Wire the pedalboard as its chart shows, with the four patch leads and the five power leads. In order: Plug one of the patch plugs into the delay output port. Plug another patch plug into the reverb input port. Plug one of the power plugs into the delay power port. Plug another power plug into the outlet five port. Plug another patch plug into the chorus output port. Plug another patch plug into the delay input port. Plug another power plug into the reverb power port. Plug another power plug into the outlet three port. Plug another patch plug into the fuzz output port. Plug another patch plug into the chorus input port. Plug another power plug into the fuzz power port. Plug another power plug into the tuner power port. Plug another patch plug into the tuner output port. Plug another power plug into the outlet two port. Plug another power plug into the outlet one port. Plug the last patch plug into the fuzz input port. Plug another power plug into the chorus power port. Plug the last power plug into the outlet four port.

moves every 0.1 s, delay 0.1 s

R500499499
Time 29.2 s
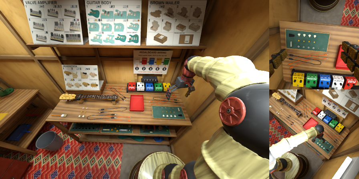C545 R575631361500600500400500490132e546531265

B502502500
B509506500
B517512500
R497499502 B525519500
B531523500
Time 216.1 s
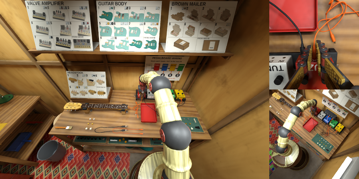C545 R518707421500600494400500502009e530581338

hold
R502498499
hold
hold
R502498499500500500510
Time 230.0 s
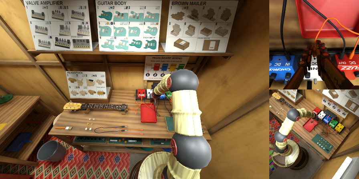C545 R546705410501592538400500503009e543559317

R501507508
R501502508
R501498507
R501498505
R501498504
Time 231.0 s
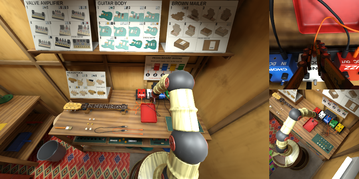C545 R546708416501592539400500503009e543563322

R501498504
R501498507
R501498510
R502498511
R502498511
R502498509
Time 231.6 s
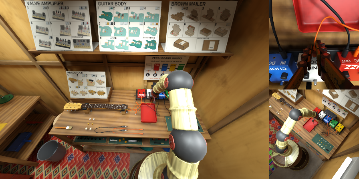C545 R546708418501593538400500503009e543564325

R502498503
R501498498
hold
R501497498
hold
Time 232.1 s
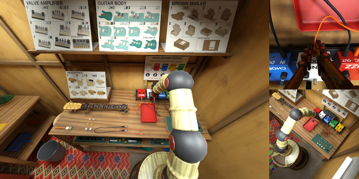C545 R546709418502592539400500503009e543564322

hold
R501497498500500500510
R501497498500500500506
hold
hold
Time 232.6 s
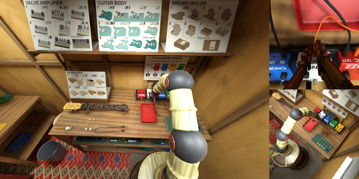C545 R546708417501592538400500503009e543563322

hold
hold
hold
hold
hold
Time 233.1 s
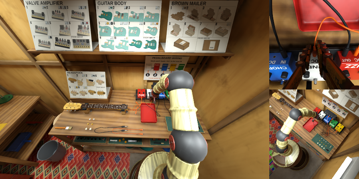C545 R546708417502592539400500503015e543563322

hold
hold
hold
R501498500493501500500
R501497500486501501500
R500496501483500501500
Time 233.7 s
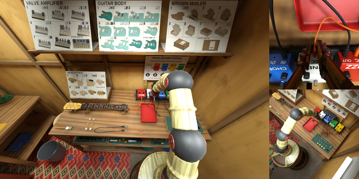C545 R546708418502595532400500504015e543564323

R500496500482500501500
R500495500482501500500
R501495500484501500500
R500496499490500500500
hold
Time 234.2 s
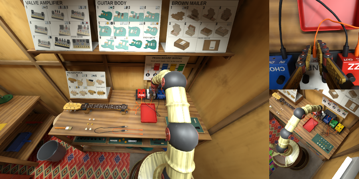C545 R546707418501600503400500505015e543571332

hold
hold
Re501503509
hold
R501499500500500500485
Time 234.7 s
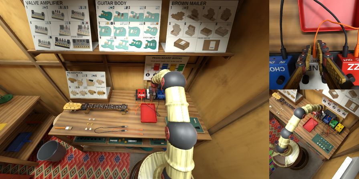C545 R546707418500600500400500504015e543572334

hold
hold
hold
hold
hold
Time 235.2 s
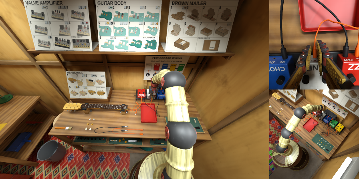C545 R546707418501600500400500504012e543572334

hold
hold
hold
hold
hold
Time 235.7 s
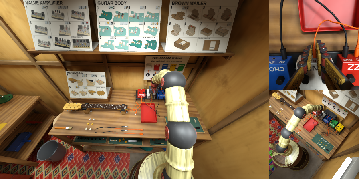C545 R546707418500600500400500504010e544572334

hold
R501498501
R501498503
R501498506
R501499509
R501499509
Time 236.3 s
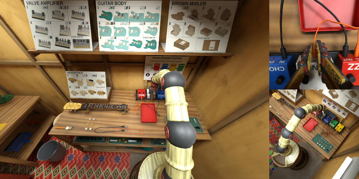C545 R546707419500600499400500504010e544573335

R501499508
R501499504
R501499500
hold
hold
